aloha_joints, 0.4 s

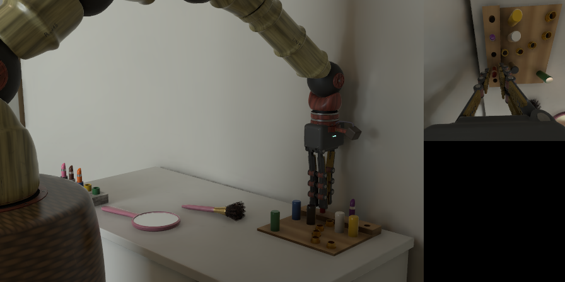R joints 6 52 22 53 0 52 -96, 792 -82 57, 1 -1 -100, -100 0 -1, 21. Torso joints 248. Base. Camera -308 -874 477, 67 71 -21, 73 -69 -1
[0.106, 0.911, 0.383, 0.928, -0.007, 0.905, -1.677, 0.16, 0.248, 0.000, 0.000, 0.000]

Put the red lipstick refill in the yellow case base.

[0.106, 0.913, 0.382, 0.925, -0.008, 0.907, -1.677, 0.06, 0.248, 0.000, 0.000, 0.000]
